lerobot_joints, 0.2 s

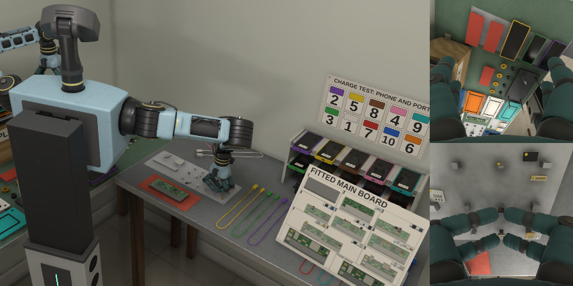R joints 71 73 -110 95 -96 56 -46, 374 -402 858, -9 3 -100, -34 -94 0, 4, tips 19 -10 109, 19 10 110, -19 10 109, -19 -10 109. L joints 116 73 -103 113 101 -98 130, 418 319 1177, 0 0 -100, 0 -100 0, 112, tips 19 66 131, 19 -66 131, -19 -66 131, -19 66 131. Torso joints 822. Base. Camera -1015 -670 1982, 83 18 -53, 25 -96 7
{"right_j1.pos": 71.1, "right_j2.pos": 73.4, "right_j3.pos": -110.3, "right_j4.pos": 95.3, "right_j5.pos": -96.2, "right_j6.pos": 56.1, "right_j7.pos": -46.1, "right_grip.pos": 4, "right_thumb_x.pos": 18.6, "right_thumb_y.pos": -10.3, "right_thumb_z.pos": 109.4, "right_index_x.pos": 18.6, "right_index_y.pos": 10.3, "right_index_z.pos": 109.6, "right_middle_x.pos": -18.6, "right_middle_y.pos": 9.6, "right_middle_z.pos": 108.7, "right_ring_x.pos": -18.6, "right_ring_y.pos": -9.8, "right_ring_z.pos": 108.7, "left_j1.pos": 115.5, "left_j2.pos": 73.3, "left_j3.pos": -102.5, "left_j4.pos": 113.2, "left_j5.pos": 101.4, "left_j6.pos": -98.1, "left_j7.pos": 129.9, "left_grip.pos": 100, "left_thumb_x.pos": 18.6, "left_thumb_y.pos": 66.1, "left_thumb_z.pos": 131.0, "left_index_x.pos": 18.6, "left_index_y.pos": -66.1, "left_index_z.pos": 131.0, "left_middle_x.pos": -18.6, "left_middle_y.pos": -66.1, "left_middle_z.pos": 131.0, "left_ring_x.pos": -18.6, "left_ring_y.pos": 66.1, "left_ring_z.pos": 131.0, "t1.pos": 821.7, "forward.pos": 0.0, "left.pos": 0.0, "turn_left.pos": 0.0}

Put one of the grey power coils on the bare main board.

{"right_j1.pos": 71.1, "right_j2.pos": 73.3, "right_j3.pos": -110.3, "right_j4.pos": 95.3, "right_j5.pos": -96.4, "right_j6.pos": 55.9, "right_j7.pos": -45.9, "right_grip.pos": 0, "right_thumb_x.pos": 18.6, "right_thumb_y.pos": -5.3, "right_thumb_z.pos": 108.5, "right_index_x.pos": 18.6, "right_index_y.pos": 4.3, "right_index_z.pos": 108.6, "right_middle_x.pos": -18.6, "right_middle_y.pos": 4.6, "right_middle_z.pos": 108.7, "right_ring_x.pos": -18.6, "right_ring_y.pos": -4.8, "right_ring_z.pos": 108.7, "left_j1.pos": 115.5, "left_j2.pos": 73.3, "left_j3.pos": -102.5, "left_j4.pos": 113.1, "left_j5.pos": 101.4, "left_j6.pos": -98.1, "left_j7.pos": 129.9, "left_grip.pos": 100, "left_thumb_x.pos": 18.6, "left_thumb_y.pos": 66.1, "left_thumb_z.pos": 131.0, "left_index_x.pos": 18.6, "left_index_y.pos": -66.1, "left_index_z.pos": 131.0, "left_middle_x.pos": -18.6, "left_middle_y.pos": -66.1, "left_middle_z.pos": 131.0, "left_ring_x.pos": -18.6, "left_ring_y.pos": 66.1, "left_ring_z.pos": 131.0, "t1.pos": 821.7, "forward.pos": 0.0, "left.pos": 0.1, "turn_left.pos": 0.0}
